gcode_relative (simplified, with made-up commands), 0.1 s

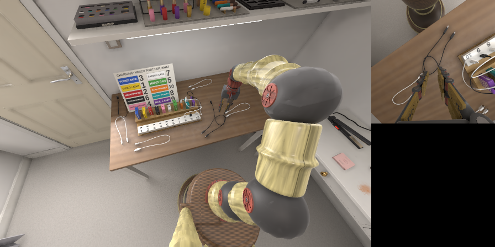R 558 -61 158, -1 0 -100, 24 97 0, 27. Base. Camera 44 192 826, 51 0 -86, 1 -100 0

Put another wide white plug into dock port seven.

G91 G1 X5.5 Y-14.6 Z-7.2 A-0.3 B0.0 C-6.1 S26.7
